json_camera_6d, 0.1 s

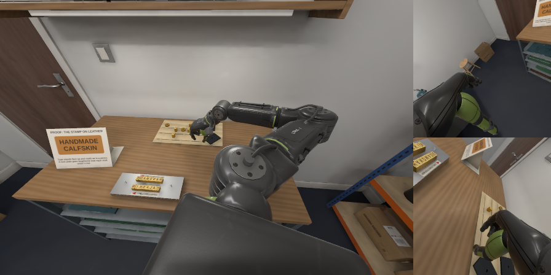R -38 9 702, 2 66 75, -94 -24 24, 21, tips 15 22 125, 15 72 126, 7 44 75, -10 40 66, -21 39 59. L -429 359 -81, 0 74 67, 94 23 -25, 96, tips 15 12 123, 21 -106 124, 4 -106 125, -13 -107 122, -28 -104 102. Base. Head -70 42. Camera 556, 0 -74 -67
{"right": {"position": [-0.038, 0.009, 0.702], "rotation": [-0.336, 0.709, -0.620, -0.942, -0.237, 0.239], "gripper": 0.021, "thumb": [0.015, 0.022, 0.125], "index": [0.015, 0.072, 0.126], "middle": [0.007, 0.044, 0.075], "ring": [-0.010, 0.040, 0.066], "little": [-0.021, 0.039, 0.059]}, "left": {"position": [-0.429, 0.359, -0.081], "rotation": [0.341, -0.634, 0.694, 0.940, 0.229, -0.253], "gripper": 0.096, "thumb": [0.015, 0.012, 0.123], "index": [0.021, -0.106, 0.124], "middle": [0.004, -0.106, 0.125], "ring": [-0.013, -0.107, 0.122], "little": [-0.028, -0.104, 0.102]}, "base": [0.000, 0.000, 0.000], "head": [-1.222, 0.738]}

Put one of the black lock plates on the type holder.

{"right": {"position": [-0.002, -0.014, 0.729], "rotation": [-0.568, 0.597, -0.566, -0.822, -0.391, 0.413], "gripper": 0.020, "thumb": [0.015, 0.022, 0.124], "index": [0.015, 0.072, 0.126], "middle": [0.007, 0.044, 0.075], "ring": [-0.010, 0.040, 0.066], "little": [-0.021, 0.039, 0.059]}, "left": {"position": [-0.429, 0.359, -0.081], "rotation": [0.341, -0.633, 0.694, 0.940, 0.228, -0.254], "gripper": 0.096, "thumb": [0.015, 0.012, 0.123], "index": [0.021, -0.106, 0.124], "middle": [0.004, -0.106, 0.125], "ring": [-0.013, -0.107, 0.122], "little": [-0.028, -0.104, 0.102]}, "base": [0.000, 0.000, 0.000], "head": [-1.222, 0.738]}
